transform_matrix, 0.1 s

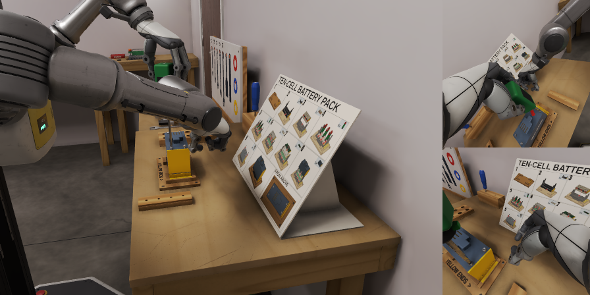R 544 -200 116, -13 49 -86, 97 26 0, 5, tips 17 35 122, 18 66 124, 7 46 80, -11 43 71. L 463 -142 285, -1 -2 -100, -87 50 0, 36, tips 14 -24 134, 25 -76 135, 7 -76 135, -12 -70 131. Base. Camera 419 -1038 448, 18 91 -36, 98 -21 -2
right matrix: -0.221 0.966 -0.131 0.544 0.836 0.257 0.485 -0.200 0.503 -0.002 -0.864 0.116; gripper: 0.005; thumb: 0.017 0.035 0.122; index: 0.018 0.066 0.124; middle: 0.007 0.046 0.080; ring: -0.011 0.043 0.071
left matrix: -0.499 -0.866 -0.011 0.463 -0.866 0.500 -0.024 -0.142 0.027 -0.002 -1.000 0.285; gripper: 0.036; thumb: 0.014 -0.024 0.134; index: 0.025 -0.076 0.135; middle: 0.007 -0.076 0.135; ring: -0.012 -0.070 0.131
base: 0.000 0.000 0.000

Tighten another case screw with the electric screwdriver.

right matrix: -0.221 0.966 -0.132 0.545 0.835 0.257 0.486 -0.201 0.503 -0.003 -0.864 0.116; middle: 0.007 0.047 0.080
left matrix: -0.500 -0.866 -0.015 0.463 -0.866 0.500 -0.019 -0.141 0.024 0.003 -1.000 0.277; gripper: 0.021; thumb: 0.018 -0.057 0.123; index: 0.023 -0.056 0.130; middle: 0.007 -0.066 0.132; ring: -0.011 -0.067 0.130
